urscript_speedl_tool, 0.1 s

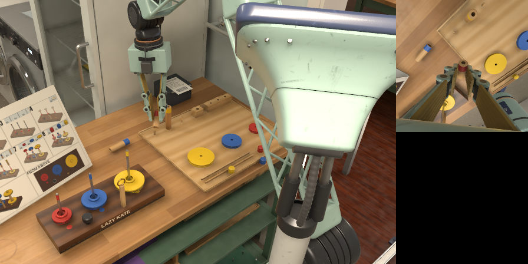R -108 844 1173, 8 99 -14, 98 -10 -14, 20. Base. Camera 1012, 2 62 79, 100 -4 0

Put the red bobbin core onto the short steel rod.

speedl(in_tool([-0.187, -0.126, -0.049, -0.03, 0.55, 0.15]), a=5)
rq_move(255)
set_base([0.000, 0.000, 0.00])
